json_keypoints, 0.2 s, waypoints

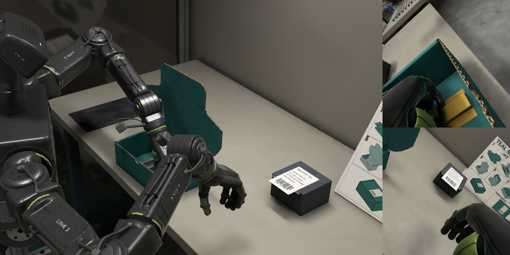R 445 -244 153, -1 0 -100, 91 43 -1, 37, tips 15 21 124, 21 73 125, 4 73 125, -13 73 122, -27 75 109. L 397 86 1, 1 0 -100, -38 92 0, 20, tips 16 -23 107, 17 -71 108, 6 -43 74, -10 -40 66, -21 -39 60. Base. Camera 121 -1222 960, 22 83 -50, 97 -26 1
{"right": {"points": [446.9, -244.1, 272.5, 419.6, -256.2, 152.9, 470.7, -232.1, 152.2], "thumb": [14.8, 21.2, 124.4], "index": [21.2, 72.8, 125.2], "middle": [3.7, 72.8, 125.1], "ring": [-12.6, 73.2, 121.8], "little": [-27.2, 74.7, 109.1]}, "left": {"points": [396.2, 86.2, 120.8, 389.4, 104.4, 0.8, 404.5, 67.8, 0.9], "thumb": [16.4, -22.9, 106.5], "index": [16.8, -71.5, 107.6], "middle": [6.2, -43.5, 74.4], "ring": [-10.1, -40.3, 65.9], "little": [-21.3, -38.7, 59.6]}, "base": [0.0, 0.0, 0.000]}

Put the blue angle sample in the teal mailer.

{"right": {"points": [446.9, -244.2, 272.4, 419.7, -256.2, 152.7, 470.8, -232.2, 152.0], "thumb": [15.0, 20.7, 124.4], "index": [21.1, 72.8, 125.1], "middle": [4.5, 72.3, 125.0], "ring": [-12.6, 73.5, 121.8], "little": [-27.3, 74.9, 109.1]}, "left": {"points": [396.2, 86.5, 135.3, 389.5, 104.7, 15.3, 404.6, 68.0, 15.4], "index": [16.4, -71.4, 107.6], "middle": [6.2, -44.0, 74.3], "ring": [-10.2, -40.3, 66.0], "little": [-21.0, -38.8, 59.7]}}
